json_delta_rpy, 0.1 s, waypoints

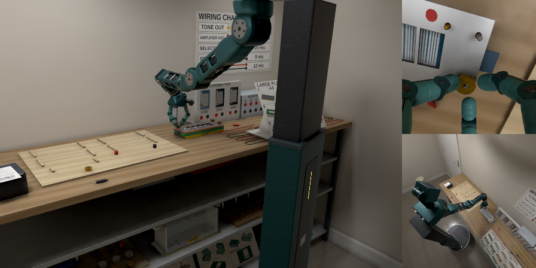R 572 -196 64, 1 0 -100, 52 85 1, 25, tips 0 -21 150, 18 10 150, -17 10 151. Base. Camera -476 1026 503, 57 -77 -29, -80 -60 2

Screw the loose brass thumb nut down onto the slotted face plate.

{"arm": {"position": {"x": -6.6, "y": 63.7, "z": 19.1}, "rotation": {"roll": -0.1, "pitch": -0.1, "yaw": 15.4}, "grip": 0.21, "thumb": {"thumb_x": 0.0, "thumb_y": -2.9, "thumb_z": 1.0}, "index": {"index_x": 3.6, "index_y": 2.3, "index_z": 0.8}, "middle": {"middle_x": -3.9, "middle_y": 2.5, "middle_z": 1.0}}}
